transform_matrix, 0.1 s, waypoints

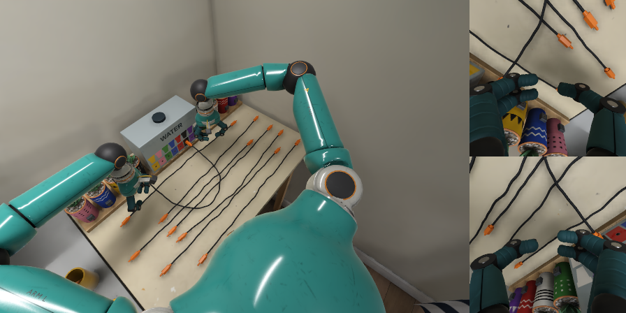R 563 -190 102, 0 -6 -100, 47 88 -5, 25, tips 0 -22 129, 12 21 131, -12 21 131. L 489 148 102, 1 2 -100, -78 63 0, 25, tips 0 22 129, 12 -21 131, -12 -20 131. Base. Camera 28 99 786, 47 -35 -81, -62 -79 -2
right matrix: -0.881 0.474 0.000 0.563 0.473 0.879 -0.056 -0.190 -0.026 -0.049 -0.998 0.102; gripper: 0.025; thumb: 0.000 -0.022 0.129; index: 0.012 0.021 0.131; middle: -0.012 0.021 0.131
left matrix: -0.630 -0.776 0.008 0.489 -0.776 0.630 0.016 0.148 -0.017 0.004 -1.000 0.102; gripper: 0.025; thumb: 0.000 0.022 0.129; index: 0.012 -0.021 0.131; middle: -0.012 -0.020 0.131
base: 0.000 0.000 0.000

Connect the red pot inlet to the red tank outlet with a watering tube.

right matrix: -0.836 0.548 -0.012 0.558 0.548 0.835 -0.058 -0.203 -0.021 -0.055 -0.998 0.102; index: 0.012 0.020 0.131
left matrix: -0.560 -0.828 0.004 0.480 -0.828 0.560 0.018 0.157 -0.017 0.006 -1.000 0.101; gripper: 0.026; index: 0.012 -0.020 0.131
